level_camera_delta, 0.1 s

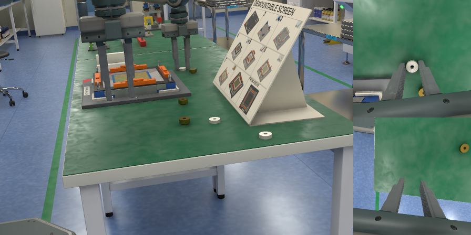R -141 255 915, 0 100 0, 98 0 18, 37. L -5 371 1645, 0 100 0, 96 0 29, 31. Base. Camera 385, -2 33 94, 100 7 0

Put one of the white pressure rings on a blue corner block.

R500500500 L500500500500500500469 B500500500
